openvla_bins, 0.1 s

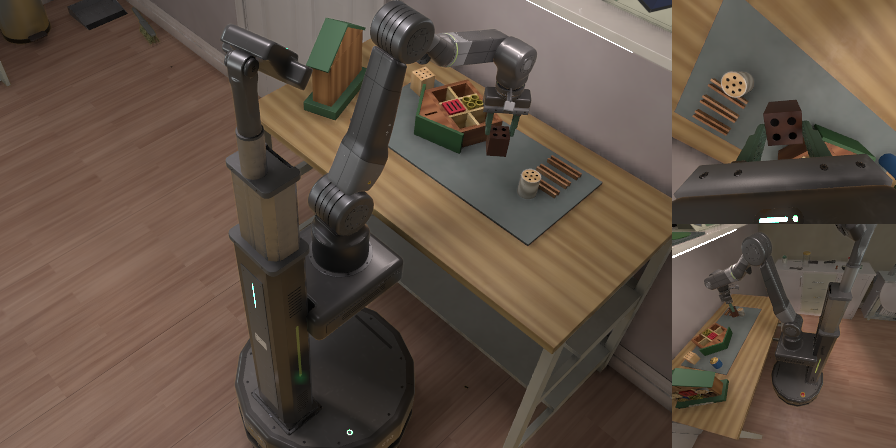R 425 -243 1838, 0 66 75, -99 -8 7, 50. Base. Camera 1387, 0 -66 -75

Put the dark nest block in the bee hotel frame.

125 114 141 127 122 122 99 128 128 128
